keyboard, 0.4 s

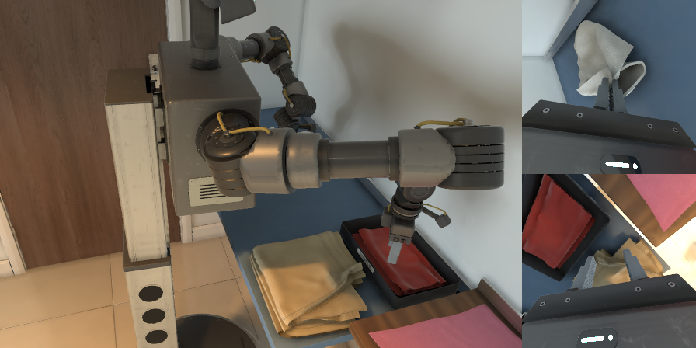R 362 732 780, 0 100 0, -29 0 -96, 50. L 168 837 1493, 21 74 64, -22 67 -71, 4. Base. Camera 924, 3 56 83, 100 -5 0

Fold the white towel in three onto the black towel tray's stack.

R> d1 w4 q1 L> d25 s14 e3 x2 B 0 0 2.7
